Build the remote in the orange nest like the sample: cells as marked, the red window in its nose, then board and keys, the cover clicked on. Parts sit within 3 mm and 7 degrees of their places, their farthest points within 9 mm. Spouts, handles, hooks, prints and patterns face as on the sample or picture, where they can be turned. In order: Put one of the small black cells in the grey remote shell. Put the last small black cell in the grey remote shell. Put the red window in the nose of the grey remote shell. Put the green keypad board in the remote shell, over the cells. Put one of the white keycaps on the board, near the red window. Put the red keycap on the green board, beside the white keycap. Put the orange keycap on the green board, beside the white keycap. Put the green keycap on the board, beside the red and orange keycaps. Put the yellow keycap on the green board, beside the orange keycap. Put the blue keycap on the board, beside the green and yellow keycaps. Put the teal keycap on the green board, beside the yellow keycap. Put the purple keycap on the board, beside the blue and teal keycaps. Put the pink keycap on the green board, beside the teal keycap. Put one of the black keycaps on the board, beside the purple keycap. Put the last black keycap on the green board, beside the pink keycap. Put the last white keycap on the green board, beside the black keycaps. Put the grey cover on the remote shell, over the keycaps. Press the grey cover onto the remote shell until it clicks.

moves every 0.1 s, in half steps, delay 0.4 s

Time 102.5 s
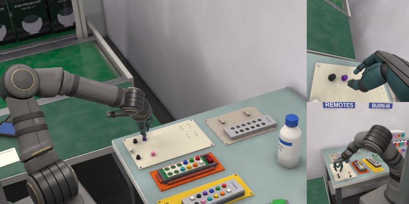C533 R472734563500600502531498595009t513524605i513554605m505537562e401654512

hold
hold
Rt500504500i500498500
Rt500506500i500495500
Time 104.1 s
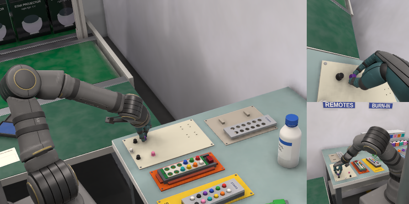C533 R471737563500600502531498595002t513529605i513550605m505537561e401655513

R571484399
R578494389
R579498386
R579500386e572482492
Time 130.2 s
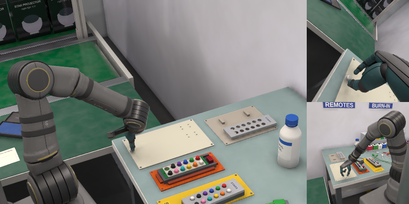C533 R461737549500600501479499598008t513524605i513554605m506537562e414642497

Rt500503500i500498500
Rt500505500i500496500
Rt500505500i500495500
Rt500505500i501495500
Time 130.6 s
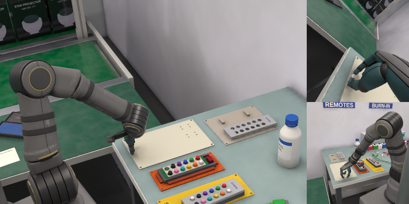C533 R461739549500600501479498598008t513524605i513554605m506537562e414643499

Rt500505500i501495500
Rt500502499i500498499
Rm500500499
hold
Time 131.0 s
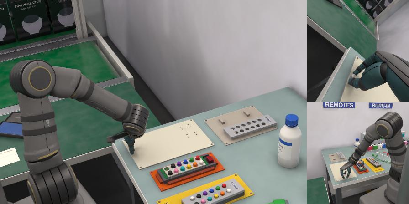C533 R461739549500600501479498598002t513529605i513550606m506537562e414643499

Rm500500498
hold
hold
R502484499
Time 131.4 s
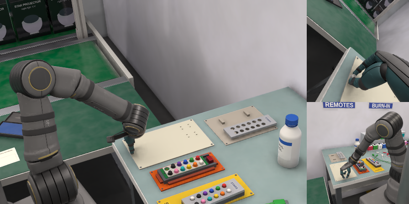C533 R461739549500600501479498598002t513529604i513550605m506537561e414643499

R503468498
R515446486502506499500
R528434471500514500500e484482449
R552446447500528500500e483490465
R574468425500540500500e488496484
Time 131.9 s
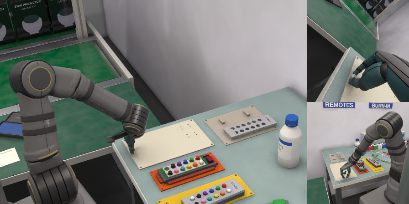C533 R461738549500600501479499598002t513529604i513550605m506537560e414642497

R587486410501548502500e501498494
R595494404500552500500e513498497
R595498404500552500500e522496496
R588502409500548500500e528496491
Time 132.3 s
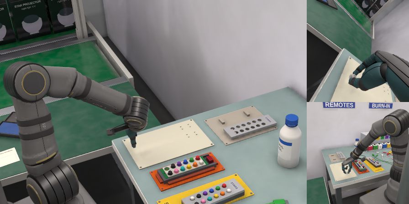C533 R466729544500600502488498599002t513529604i513550605m506537560e412640491

R570508428500538500500e532494485
R549514449498526501500e531494481
R526512472497516500500e521496484
R513506487e510498490
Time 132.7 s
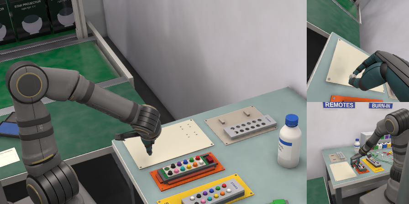C533 R480728530500600502516498599002t513529604i513550605m506537560e415639490

R506502495e503498498
R502500499500500500500
hold
hold
